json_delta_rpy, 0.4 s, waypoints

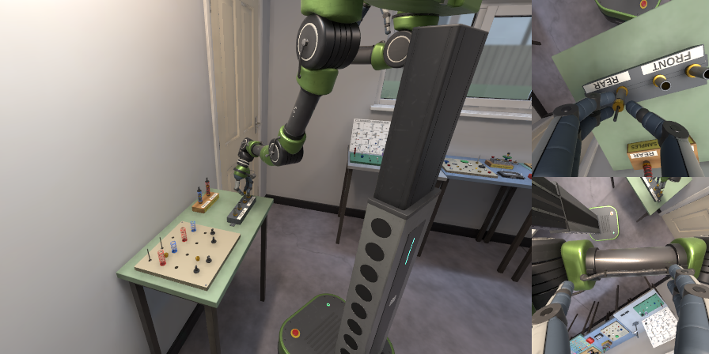R 250 -232 1642, 0 0 -100, 100 0 0, 126, tips 0 -75 146, 12 74 147, -12 74 147. L 567 155 920, 2 -11 -99, -16 98 -11, 15, tips 0 16 145, 12 -16 146, -12 -16 146. Base. Camera -365 775 1537, 70 -57 -43, -63 -78 2

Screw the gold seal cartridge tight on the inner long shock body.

{"right": {"position": {"x": -0.1, "y": 0.1, "z": 0.0}}, "left": {"position": {"x": -1.8, "y": -1.2, "z": -0.3}, "rotation": {"roll": 0.0, "pitch": 0.0, "yaw": 60.5}, "thumb": {"thumb_x": 0.0, "thumb_y": 0.8, "thumb_z": 0.0}, "index": {"index_x": 0.0, "index_y": 0.1, "index_z": -0.1}, "middle": {"middle_x": 0.0, "middle_y": -0.2, "middle_z": 0.0}}, "base": {"forward": 0.1, "left": -0.1, "turn_left": 0.0}}
